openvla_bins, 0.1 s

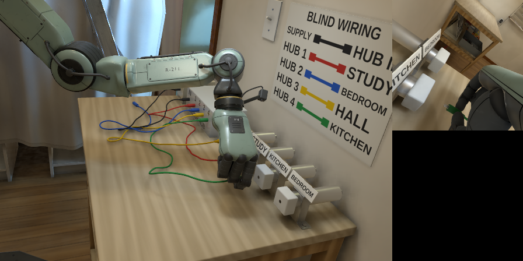R 82 118 762, -16 87 47, 22 49 -84, 0, tips 23 45 128, 24 68 131, 8 54 76, -14 52 67. Base. Camera 1315, 11 -89 -44

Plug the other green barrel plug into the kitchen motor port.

132 129 130 128 127 130 0 128 128 128 128 128 128 128 128 128 128 128 128 128 128 128
